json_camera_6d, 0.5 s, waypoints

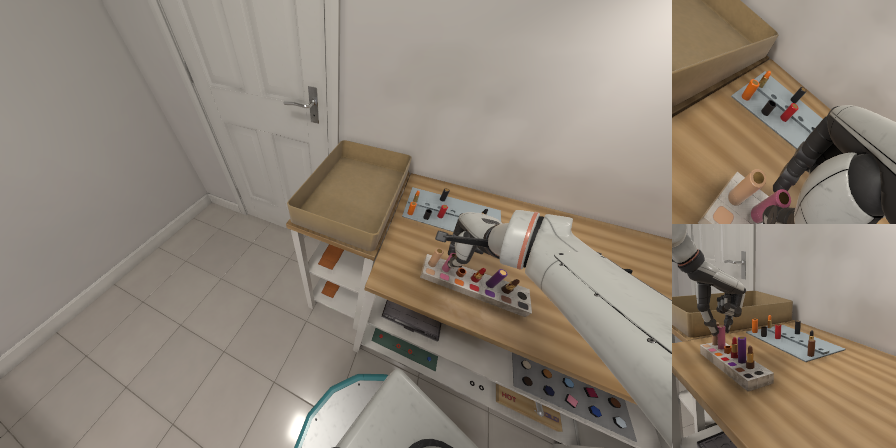R 317 86 617, 1 63 77, 33 -73 59, 6, tips 21 46 176, 23 82 179, 9 64 89, -14 61 80, -31 60 72. Base. Camera 611, 0 -66 -75
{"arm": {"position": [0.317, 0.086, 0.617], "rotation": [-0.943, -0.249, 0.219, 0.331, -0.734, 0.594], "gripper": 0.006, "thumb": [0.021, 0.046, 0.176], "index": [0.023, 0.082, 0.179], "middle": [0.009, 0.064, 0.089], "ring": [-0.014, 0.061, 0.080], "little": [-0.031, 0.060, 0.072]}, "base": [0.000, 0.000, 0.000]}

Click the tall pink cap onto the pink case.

{"arm": {"position": [0.317, 0.086, 0.616], "rotation": [-0.944, -0.248, 0.218, 0.330, -0.732, 0.595], "gripper": 0.011, "thumb": [0.021, 0.042, 0.177], "index": [0.023, 0.086, 0.179], "middle": [0.009, 0.064, 0.089], "ring": [-0.014, 0.061, 0.080], "little": [-0.031, 0.060, 0.072]}, "base": [0.000, 0.000, 0.000]}
